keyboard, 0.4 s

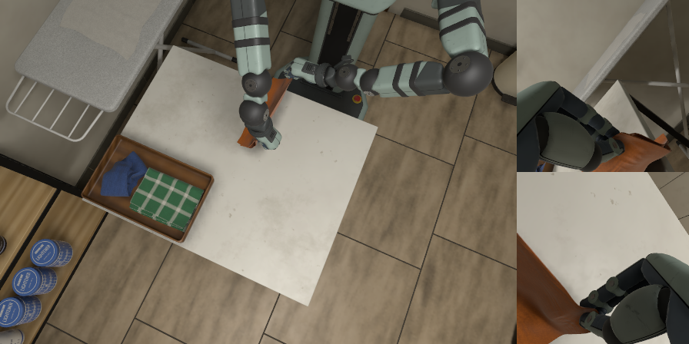R 4 974 370, -37 91 18, 83 42 -38, 0, tips 12 28 104, 21 37 104, 5 37 105, -9 36 46. L 95 970 580, -38 91 19, 82 42 -38, 0, tips 11 -30 104, 14 -42 105, 3 -40 104, -8 -36 47. Base. Camera 1065, -1 96 27, 100 1 0

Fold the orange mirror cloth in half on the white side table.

R> d46 f37 s20 i1 j2 L> d46 f37 s20 i1 j1
